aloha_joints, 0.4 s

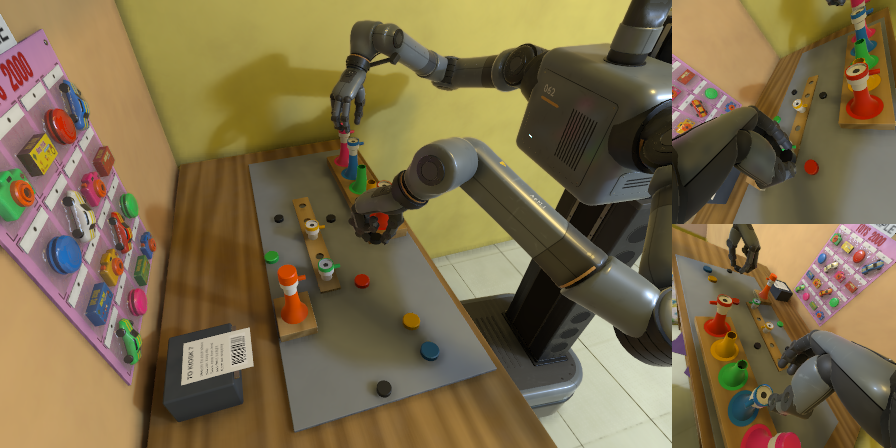R joints 20 68 2 120 88 -81 -4, 527 -283 202, -1 3 -100, 73 68 1, 41, tips 17 18 123, 26 75 124, 6 75 124, -13 40 66. L joints 39 55 -29 123 62 -77 19, 556 123 158, 1 0 -100, -77 64 0, 17, tips 17 -30 123, 25 -63 125, 6 -63 124, -14 -42 56. Torso joints 623. Base. Camera 701 616 626, -10 -75 -65, -99 16 -3
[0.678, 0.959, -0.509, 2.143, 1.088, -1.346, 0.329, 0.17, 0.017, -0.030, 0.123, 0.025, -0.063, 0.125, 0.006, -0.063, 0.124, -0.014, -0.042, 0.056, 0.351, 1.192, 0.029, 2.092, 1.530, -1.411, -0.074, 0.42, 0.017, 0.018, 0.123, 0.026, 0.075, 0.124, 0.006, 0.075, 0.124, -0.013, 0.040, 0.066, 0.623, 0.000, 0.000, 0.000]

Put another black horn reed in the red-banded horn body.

[0.859, 0.798, -0.637, 2.158, 1.045, -1.433, 0.450, 0.02, 0.018, -0.037, 0.121, 0.025, -0.059, 0.124, 0.006, -0.060, 0.123, -0.013, -0.042, 0.057, 0.477, 1.136, -0.185, 2.044, 1.332, -1.337, 0.098, 0.34, 0.017, 0.024, 0.123, 0.026, 0.072, 0.124, 0.006, 0.071, 0.124, -0.013, 0.040, 0.066, 0.623, 0.000, 0.000, 0.000]
